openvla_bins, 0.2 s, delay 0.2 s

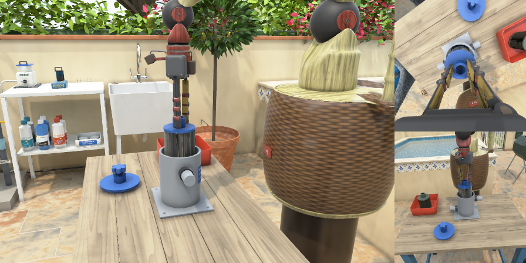R -51 -38 885, 0 95 30, 15 -29 94, 36. Camera 1291, 0 -95 -30

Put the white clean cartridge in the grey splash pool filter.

128 151 135 128 128 128 51
